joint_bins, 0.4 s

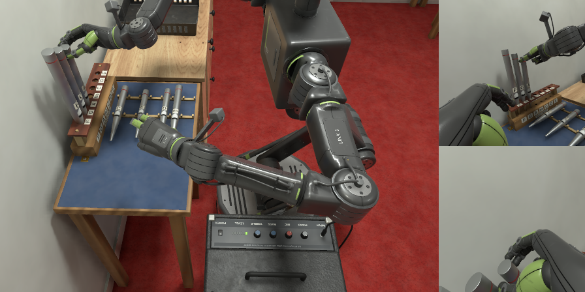R joints 109 8 -107 81 -145 79 -4, 682 9 1111, 85 41 -34, 44 -90 1, 32, tips 15 23 125, 24 70 125, 6 70 125, -10 41 61, -22 40 55. L joints 97 90 -91 113 139 -37 -20, 442 276 1050, 14 -63 -76, -82 36 -45, 69, tips 15 -5 124, 24 -88 126, 6 -89 125, -10 -40 66, -21 -39 60. Torso joints 359. Base. Camera 356 858 1717, -8 -61 -79, -99 11 1

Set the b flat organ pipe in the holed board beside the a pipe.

134 136 130 146 130 136 130 86 128 128 128 128 128 128 128 128 128 128 128 130 128 127 131 128 128 128 128 128 128 128 183 128 128 128 128 128 128 128 128 128 128 128 128 128 128 128 128 128 128 128
